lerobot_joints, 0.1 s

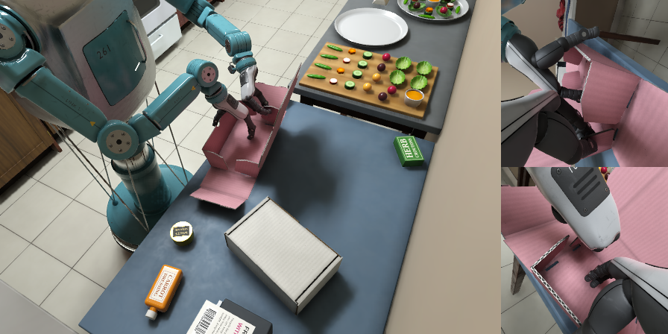R joints 43 2 -60 90 13 -93 55, 438 35 30, -22 -2 -97, 97 11 -22, 96, tips 15 -9 123, 21 106 124, 4 106 125. L joints 30 35 -43 103 48 -40 -62, 524 116 57, 68 -2 -74, -4 100 -6, 0, tips 14 -37 124, 21 -51 125, 4 -53 125. Torso joints 325. Base. Camera 783 -652 790, -25 57 -78, 94 33 -5
{"right_j1.pos": 42.8, "right_j2.pos": 2.0, "right_j3.pos": -60.1, "right_j4.pos": 90.3, "right_j5.pos": 13.1, "right_j6.pos": -92.5, "right_j7.pos": 54.7, "right_grip.pos": 100, "right_thumb_x.pos": 15.3, "right_thumb_y.pos": -9.3, "right_thumb_z.pos": 123.2, "right_index_x.pos": 21.2, "right_index_y.pos": 106.2, "right_index_z.pos": 123.7, "right_middle_x.pos": 4.2, "right_middle_y.pos": 106.0, "right_middle_z.pos": 125.4, "left_j1.pos": 30.3, "left_j2.pos": 35.4, "left_j3.pos": -43.2, "left_j4.pos": 102.9, "left_j5.pos": 48.2, "left_j6.pos": -39.7, "left_j7.pos": -61.6, "left_grip.pos": 0, "left_thumb_x.pos": 14.2, "left_thumb_y.pos": -37.1, "left_thumb_z.pos": 123.8, "left_index_x.pos": 20.5, "left_index_y.pos": -50.5, "left_index_z.pos": 125.2, "left_middle_x.pos": 4.2, "left_middle_y.pos": -52.8, "left_middle_z.pos": 124.7, "t1.pos": 325.2, "forward.pos": 0.0, "left.pos": 0.0, "turn_left.pos": 0.0}

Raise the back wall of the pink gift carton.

{"right_j1.pos": 42.9, "right_j2.pos": 1.6, "right_j3.pos": -59.3, "right_j4.pos": 87.0, "right_j5.pos": 15.5, "right_j6.pos": -91.7, "right_j7.pos": 53.0, "right_grip.pos": 100, "right_thumb_x.pos": 15.4, "right_thumb_y.pos": -7.1, "right_thumb_z.pos": 122.9, "right_index_x.pos": 21.2, "right_index_y.pos": 106.3, "right_index_z.pos": 123.7, "right_middle_x.pos": 4.2, "right_middle_y.pos": 122.0, "right_middle_z.pos": 122.4, "left_j1.pos": 30.4, "left_j2.pos": 35.3, "left_j3.pos": -43.3, "left_j4.pos": 102.5, "left_j5.pos": 48.6, "left_j6.pos": -39.9, "left_j7.pos": -61.7, "left_grip.pos": 1, "left_thumb_x.pos": 14.4, "left_thumb_y.pos": -36.5, "left_thumb_z.pos": 123.6, "left_index_x.pos": 20.7, "left_index_y.pos": -51.2, "left_index_z.pos": 124.9, "left_middle_x.pos": 4.3, "left_middle_y.pos": -53.5, "left_middle_z.pos": 124.5, "t1.pos": 324.4, "forward.pos": 0.0, "left.pos": -0.1, "turn_left.pos": 0.0}
